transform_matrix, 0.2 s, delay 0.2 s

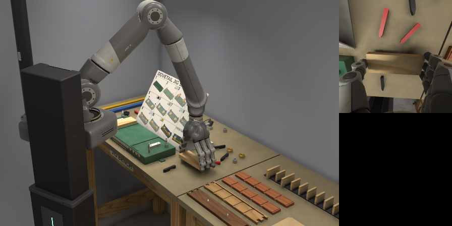R 402 -309 49, 0 0 -100, -35 -94 0, 145, tips 0 -86 177, 30 83 179, 0 82 178, -30 83 179. Base. Camera -1190 -1150 1053, 78 48 -40, 52 -85 0
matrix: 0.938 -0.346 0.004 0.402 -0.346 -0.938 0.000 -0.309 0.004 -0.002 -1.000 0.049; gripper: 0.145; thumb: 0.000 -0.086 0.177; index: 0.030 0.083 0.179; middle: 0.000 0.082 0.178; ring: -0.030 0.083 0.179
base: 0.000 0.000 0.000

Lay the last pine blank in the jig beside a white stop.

matrix: 0.972 -0.234 0.004 0.403 -0.234 -0.972 0.002 -0.289 0.003 -0.003 -1.000 0.079; gripper: 0.130; thumb: 0.000 -0.066 0.181; index: 0.030 0.075 0.181; middle: 0.000 0.072 0.180; ring: -0.030 0.075 0.181
